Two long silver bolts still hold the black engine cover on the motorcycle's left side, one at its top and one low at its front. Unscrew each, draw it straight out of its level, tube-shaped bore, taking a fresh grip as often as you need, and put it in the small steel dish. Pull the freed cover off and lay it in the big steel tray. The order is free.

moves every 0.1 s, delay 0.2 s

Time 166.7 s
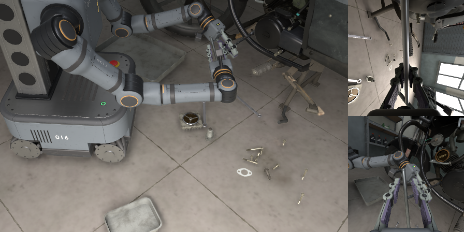C546 R541710540490496599598480509030e465709480 L562724554563541434528409470006e448720597

hold
R499499500
hold
hold
R498499506500500499500
R498499513501500498500
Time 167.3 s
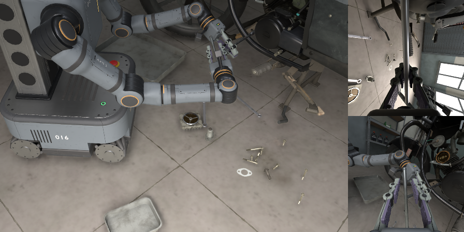C546 R541710540490497599597478509030e466708479 L562724554563541434528409470006e448720597

R497499519501500497500
R497499519501500496500
R497499514500500497500
hold
hold
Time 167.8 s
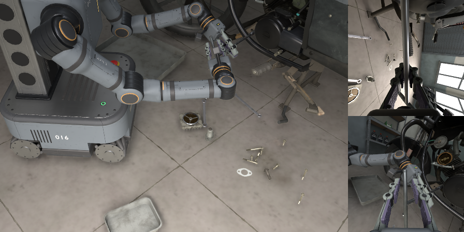C546 R540710546489496599596474509030e465708483 L562724554563541434528409470006e448720597

R499499500500500500470
hold
hold
hold
hold
